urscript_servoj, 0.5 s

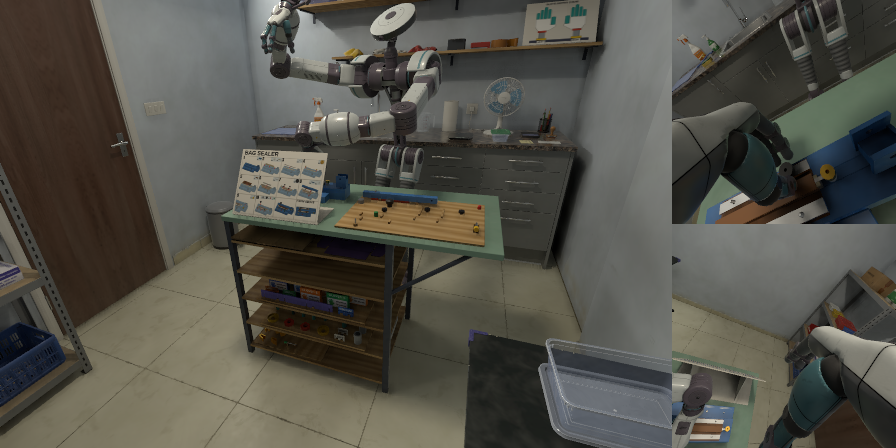R joints 113 47 -57 104 -104 106 -131, 650 -221 1494, 0 0 -100, 100 0 0, 119, tips 21 -14 152, 30 130 154, 6 130 155. L joints 83 16 -86 77 105 -88 -98, 605 -80 916, 5 2 -100, 92 39 6, 24, tips 22 -36 153, 34 -80 155, 9 -80 154. Torso joints 543. Base. Camera 1834 1043 1395, -70 -58 -41, -63 78 -4
servoj([1.9786, 0.8267, -0.9923, 1.8148, -1.8208, 1.8565, -2.2792]) # right
rq_move(0) # right
set_thumb([0.021, -0.014, 0.152]) # right
set_index([0.030, 0.130, 0.154]) # right
set_middle([0.006, 0.130, 0.155]) # right
servoj([1.4423, 0.2828, -1.4968, 1.3522, 1.8340, -1.5401, -1.7049]) # left
rq_move(203) # left
set_thumb([0.022, -0.036, 0.153]) # left
set_index([0.034, -0.080, 0.155]) # left
set_middle([0.009, -0.080, 0.154]) # left
set_torso([0.543])
set_base([0.000, 0.000, 0.0000])

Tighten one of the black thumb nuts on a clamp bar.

servoj([1.9773, 0.8275, -0.9927, 1.8138, -1.8208, 1.8558, -2.2807]) # right
servoj([1.3578, 0.5188, -1.4504, 1.6639, 1.5902, -0.9757, -0.7626]) # left
rq_move(204) # left
set_thumb([0.021, -0.035, 0.153]) # left
set_index([0.034, -0.081, 0.154]) # left
